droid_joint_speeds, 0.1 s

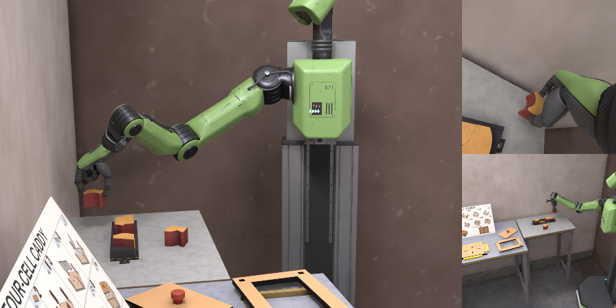R joints 38 48 71 -106 53, 468 -615 102, -19 -1 -98, 7 -100 -1, 27, tips 14 18 124, 15 76 125, 6 45 63, -10 44 56. Torso joints 620. Base. Camera 1954 -64 474, -98 -12 -17, -12 99 -1

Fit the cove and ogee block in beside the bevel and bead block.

[-0.02, 0.03, 0.02, -0.01, 0.01, 0.88, 0.000, 0.000, 0.000, 0.000, 0.000, 0.000, 0.000, 0.000, 0.000, 0.000, 0.000, 0.000, 0.000, 0.068, 0.001, 0.46]
